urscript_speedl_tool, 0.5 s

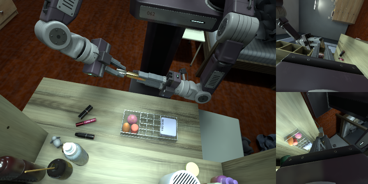R -22 448 381, 61 75 24, 18 -43 88, 19. L 57 467 374, -98 -13 14, -14 99 -2, 19. Camera 652, 8 83 54, 100 -10 0

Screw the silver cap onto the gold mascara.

speedl(in_tool([0.000, 0.000, 0.000, 0.00, 0.00, 0.00]), a=5) # right
rq_move(253) # right
speedl(in_tool([0.000, 0.001, 0.000, 0.00, 0.00, 1.39]), a=5) # left
rq_move(216) # left
